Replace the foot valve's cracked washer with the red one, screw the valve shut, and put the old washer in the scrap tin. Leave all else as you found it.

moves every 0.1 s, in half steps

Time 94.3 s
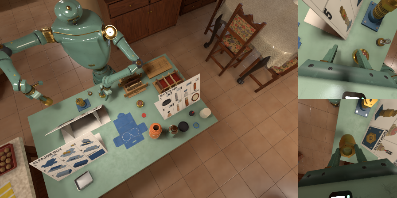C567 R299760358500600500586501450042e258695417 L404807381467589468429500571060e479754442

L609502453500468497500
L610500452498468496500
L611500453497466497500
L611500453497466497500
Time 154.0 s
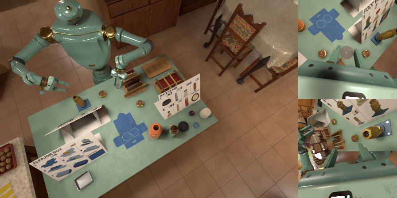C567 R344750378574567505440570461066e251730422 L442749381477584451410500543041e501722461

R493468510433446457500
R493468510428450458500
R493466510425454458500
R493468510423460456500
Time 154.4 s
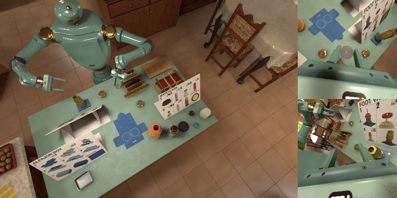C567 R343743380589545506482548414066e247735429 L442749381477584451410500543041e501722461

R493468510423466456500
R495474509435476464500
R496480507451486474500
R499488504473492485500
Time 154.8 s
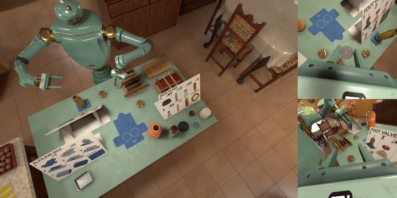C567 R342738381597525507506505400066e246742434 L442749381477584451410500543041e501722461

R500496503490496493500
hold
hold
hold
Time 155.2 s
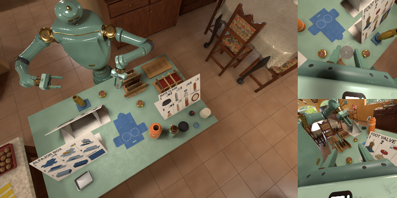C567 R342737382597522507508500400066e246743434 L442749381477584451410500543041e501722461

B499501500
B497503499
B496505498
R500498503 B494506498
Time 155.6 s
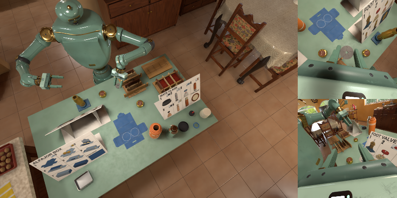C567 R343737383597523507507500400066e247743435 L443749383477584451410500543041e502722461

B492508498
B490510497
B488513496
B486515496
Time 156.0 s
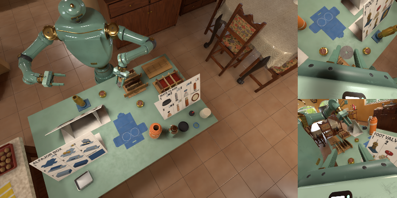C567 R346737388597522506506500400066e250742441 L446749386476584451410500544041e506722465

B485516495
B483517494
B481520494
B479522494
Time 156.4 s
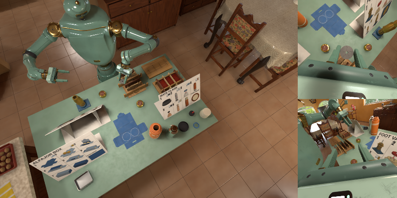C567 R351737396597522505505500400066e256742450 L452749393475584452411500545041e512722470

B478523493
B476525492
B475526492
B474528491
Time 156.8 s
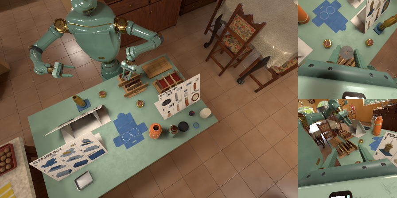C567 R358737406597523503503500400066e265742463 L458749401474584452412500547041e521722477

B472530491
B471531491
B469532490
B468533490
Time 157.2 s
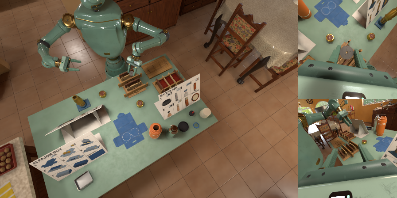C567 R369737421597523500500500400066e276742479 L469749413473584453413500550041e533722486

B467534489
B467536489
B465537489
B464538489
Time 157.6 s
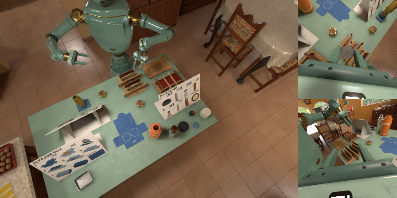C567 R379737434597523497497500400066e290742496 L479750423472584454415500552041e546722496

B463538488
B463539488
B463540488
B462541488
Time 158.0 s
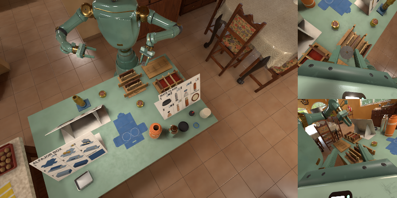C567 R394737452597523493493500400066e305742516 L494749437470584455417500555041e562722506

B461541487
B461541487
B461542487
B460542488
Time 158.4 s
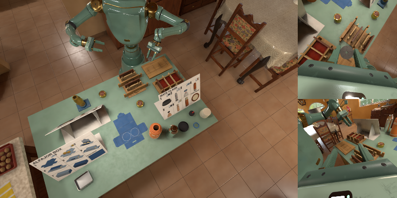C567 R409737469597522489489500401066e322742535 L508749450468584456419500558041e578722516

B460542487
B460542487
B460542487
B460542487
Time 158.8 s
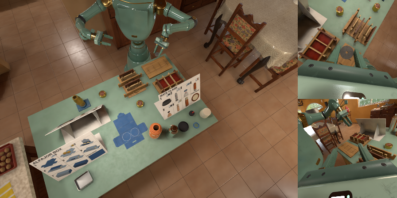C567 R422737483596523486486500401066e340742555 L521749461467584457421500561041e595722526

B461542487
B461541488
B461541488
B462541488
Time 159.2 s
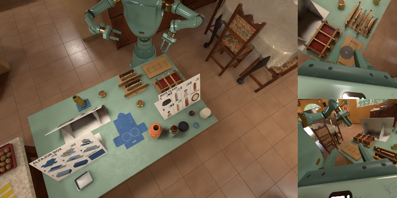C567 R440737500596523482482500402066e359742573 L538749475465584458423500564041e613722535

B463540488
B463539488
B464538488
B465537489
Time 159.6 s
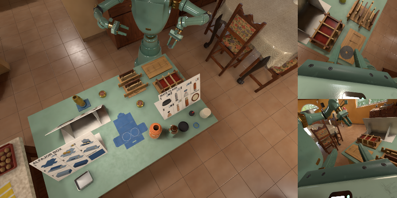C567 R454737513595523479479500402066e377742590 L551749484464584459425500567041e630722543

B466536489
B467535489
B468534489
B468533490
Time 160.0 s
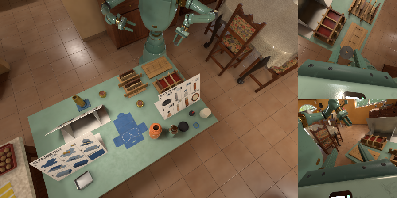C567 R470737526594523476475500403066e394742605 L566749494462584461428500569041e645722549

B470532491
B471530491
B472529491
B474527492
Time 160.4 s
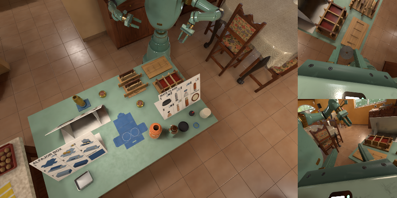C567 R483737536594523474473500404066e409742617 L577749501461584462430500571041e658722555

B476526492
B477524492
B478522493
B480521494
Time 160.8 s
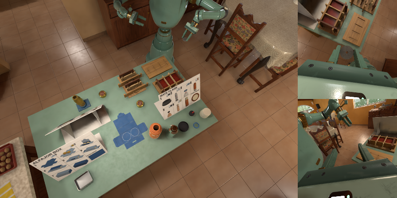C567 R493737544593523472471500404066e422742626 L587749507460584463431500573041e669722559

B482519494
B484517495
B485516496
B487514496
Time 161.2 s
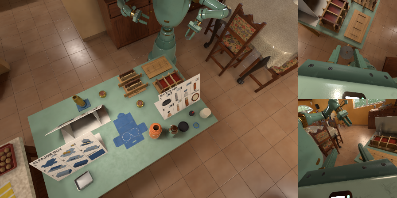C567 R500737549593523470469500405066e431742633 L594749511460584463432500574041e677722562

B489511496
B491509497
B492508497
B494506498
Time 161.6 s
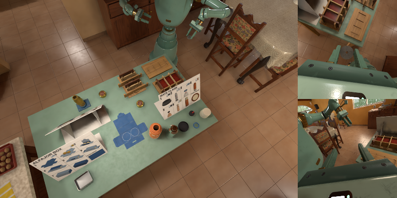C567 R504737552593523469469500405066e436742637 L597749513460584464433500574041e682722563

B496504499
hold
hold
hold
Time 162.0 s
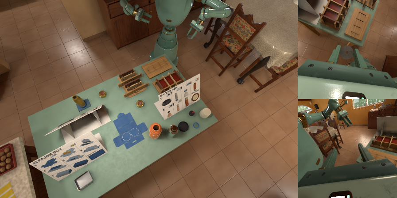C567 R505737552592523469468500405066e437742638 L598749513459584464433500574041e683722564

hold
hold
hold
B501502499
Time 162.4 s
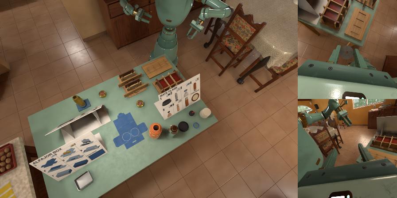C567 R505737552592523469468500405066e437742638 L598749513459584464433500574041e683722564

B502506498
B503510497
B504514496
B506518494
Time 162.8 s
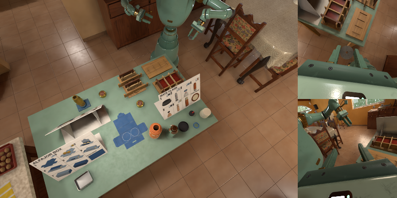C567 R508737550592523468467500405066e440742636 L600749510459584464434500575041e685722560

B507521493
B508525492
B509529491
B510532490
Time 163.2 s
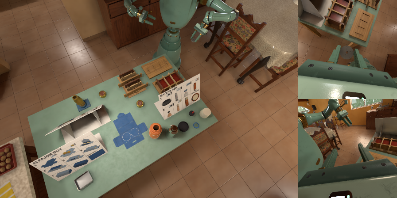C567 R515737545591523466465500406066e449742633 L606749503458584465436500577041e692722551

B512536489
B513539488
B514543486
B515546485
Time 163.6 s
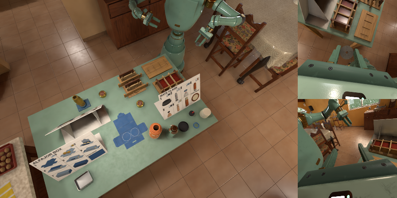C567 R525737536590522463462500408066e462742627 L615749491457584467439500579041e702722537

B516549485
B517551484
B518554483
B519557482
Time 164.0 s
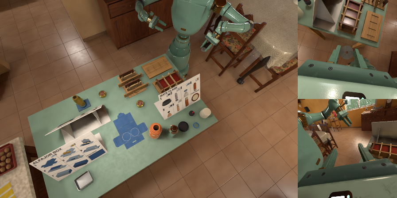C567 R538737525588522458457500410066e479742619 L626749475455584469442500582041e715722517

B520560481
B520561480
B521564480
B522566480
